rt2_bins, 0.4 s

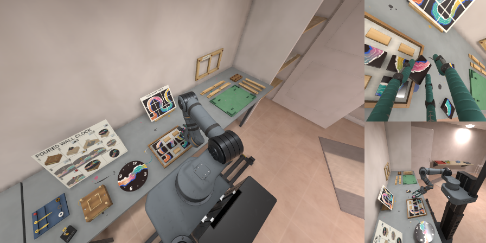R 432 -284 95, 68 -30 -67, 62 -26 74, 60. Base. Head -41 52. Camera -3 119 951, 47 -41 -78, -65 -76 0

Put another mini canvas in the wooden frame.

0 146 148 130 128 128 194 141 128 128 128 128 128
